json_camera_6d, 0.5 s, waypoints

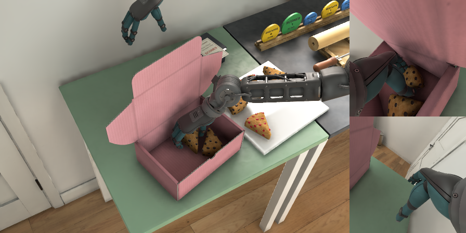R -86 -251 1167, 1 62 79, -87 39 -30, 96, tips 15 -12 123, 21 106 124, 4 106 125, -13 107 122. L 47 62 1202, 1 62 79, 96 -24 18, 61, tips 15 -9 124, 21 -85 125, 4 -84 125, -13 -85 121. Base. Camera 1009, -1 -62 -79
{"right": {"position": [-0.086, -0.251, 1.167], "rotation": [0.492, 0.683, -0.540, -0.871, 0.390, -0.300], "gripper": 0.096, "thumb": [0.015, -0.012, 0.123], "index": [0.021, 0.106, 0.124], "middle": [0.004, 0.106, 0.125], "ring": [-0.013, 0.107, 0.122]}, "left": {"position": [0.047, 0.062, 1.202], "rotation": [-0.295, -0.749, 0.594, 0.956, -0.237, 0.175], "gripper": 0.061, "thumb": [0.015, -0.009, 0.124], "index": [0.021, -0.085, 0.125], "middle": [0.004, -0.084, 0.125], "ring": [-0.013, -0.085, 0.121]}, "base": [0.000, 0.000, 0.000]}

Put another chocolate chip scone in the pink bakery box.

{"right": {"position": [-0.086, -0.251, 1.167], "rotation": [0.492, 0.683, -0.540, -0.871, 0.390, -0.300], "gripper": 0.096, "thumb": [0.015, -0.012, 0.123], "index": [0.021, 0.106, 0.124], "middle": [0.004, 0.106, 0.125], "ring": [-0.013, 0.107, 0.122]}, "left": {"position": [0.054, -0.011, 1.122], "rotation": [-0.320, -0.741, 0.591, 0.947, -0.260, 0.187], "gripper": 0.060, "thumb": [0.015, -0.008, 0.124], "index": [0.021, -0.084, 0.125], "middle": [0.004, -0.084, 0.125], "ring": [-0.013, -0.085, 0.121]}, "base": [0.000, 0.000, 0.000]}
